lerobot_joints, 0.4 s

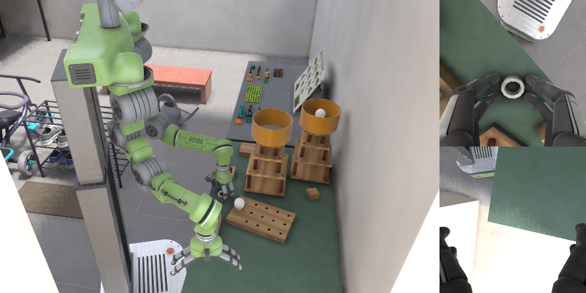R joints 61 -31 76 64 126 140 70, 252 -513 219, 0 0 -100, 100 -9 0, 126, tips 19 -101 127, 18 102 129, -18 102 129, -18 -102 129. L joints -28 -4 19 72 147 104 109, 405 24 16, 0 0 -100, -40 92 0, 44, tips 18 30 146, 18 -30 147, -18 -30 147, -18 30 147. Torso joints 778. Base. Camera 150 -1242 1228, 15 79 -59, 98 -18 1
{"right_j1.pos": 61.4, "right_j2.pos": -31.2, "right_j3.pos": 75.9, "right_j4.pos": 64.2, "right_j5.pos": 126.2, "right_j6.pos": 139.7, "right_j7.pos": 70.0, "right_grip.pos": 100, "right_thumb_x.pos": 18.8, "right_thumb_y.pos": -101.2, "right_thumb_z.pos": 127.0, "right_index_x.pos": 18.4, "right_index_y.pos": 101.8, "right_index_z.pos": 128.9, "right_middle_x.pos": -18.4, "right_middle_y.pos": 102.1, "right_middle_z.pos": 128.7, "right_ring_x.pos": -18.4, "right_ring_y.pos": -102.5, "right_ring_z.pos": 128.7, "left_j1.pos": -28.1, "left_j2.pos": -4.3, "left_j3.pos": 18.9, "left_j4.pos": 71.8, "left_j5.pos": 147.2, "left_j6.pos": 104.4, "left_j7.pos": 109.0, "left_grip.pos": 35, "left_thumb_x.pos": 18.1, "left_thumb_y.pos": 29.7, "left_thumb_z.pos": 146.4, "left_index_x.pos": 18.4, "left_index_y.pos": -30.1, "left_index_z.pos": 146.8, "left_middle_x.pos": -18.4, "left_middle_y.pos": -29.9, "left_middle_z.pos": 146.7, "left_ring_x.pos": -18.4, "left_ring_y.pos": 29.8, "left_ring_z.pos": 146.8, "t1.pos": 778.2, "forward.pos": 0.0, "left.pos": 0.0, "turn_left.pos": 0.0}

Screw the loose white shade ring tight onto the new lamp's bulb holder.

{"right_j1.pos": 61.4, "right_j2.pos": -31.2, "right_j3.pos": 75.9, "right_j4.pos": 64.2, "right_j5.pos": 126.2, "right_j6.pos": 139.7, "right_j7.pos": 70.0, "right_grip.pos": 100, "right_thumb_x.pos": 18.8, "right_thumb_y.pos": -101.3, "right_thumb_z.pos": 126.9, "right_index_x.pos": 18.4, "right_index_y.pos": 102.3, "right_index_z.pos": 128.5, "right_middle_x.pos": -18.4, "right_middle_y.pos": 101.9, "right_middle_z.pos": 129.2, "right_ring_x.pos": -18.4, "right_ring_y.pos": -102.4, "right_ring_z.pos": 128.8, "left_j1.pos": -28.1, "left_j2.pos": -4.4, "left_j3.pos": 18.9, "left_j4.pos": 71.9, "left_j5.pos": 147.2, "left_j6.pos": 104.4, "left_j7.pos": 109.0, "left_grip.pos": 23, "left_thumb_x.pos": 18.1, "left_thumb_y.pos": 21.7, "left_thumb_z.pos": 146.4, "left_index_x.pos": 18.4, "left_index_y.pos": -22.1, "left_index_z.pos": 146.8, "left_middle_x.pos": -18.4, "left_middle_y.pos": -21.9, "left_middle_z.pos": 146.6, "left_ring_x.pos": -18.4, "left_ring_y.pos": 21.7, "left_ring_z.pos": 146.8, "t1.pos": 778.2, "forward.pos": 0.2, "left.pos": 0.1, "turn_left.pos": 0.0}
